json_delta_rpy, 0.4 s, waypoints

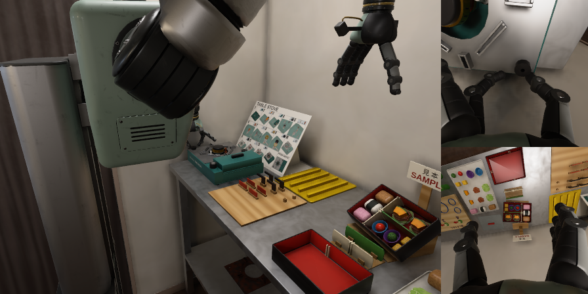R 548 -102 1335, 0 0 -100, 0 100 0, 126, tips 0 -75 145, 23 74 147, 0 74 147, -23 74 147. L 338 731 942, 5 17 -99, -99 -12 -7, 35, tips 0 29 145, 23 -103 129, 0 -24 147, -23 -101 130. Base. Camera 8 -621 1432, 31 89 -34, 94 -34 -3

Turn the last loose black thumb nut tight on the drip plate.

{"right": {"position": {"x": 1.1, "y": 0.2, "z": -0.5}, "rotation": {"roll": -0.1, "pitch": 0.1, "yaw": 0.0}, "index": {"index_x": 0.0, "index_y": -0.1, "index_z": 0.0}, "middle": {"middle_x": 0.0, "middle_y": -0.1, "middle_z": 0.0}, "ring": {"ring_x": 0.0, "ring_y": -0.1, "ring_z": 0.0}}, "left": {"position": {"x": -16.3, "y": -15.7, "z": -1.0}, "rotation": {"roll": 0.1, "pitch": -0.1, "yaw": -0.1}, "grip": 0.24, "thumb": {"thumb_x": 0.0, "thumb_y": -4.0, "thumb_z": -0.1}, "middle": {"middle_x": 0.0, "middle_y": 0.1, "middle_z": 0.1}, "ring": {"ring_x": 0.0, "ring_y": -1.4, "ring_z": -1.4}}, "base": {"forward": 0.2, "left": 0.4, "turn_left": 0.0}}
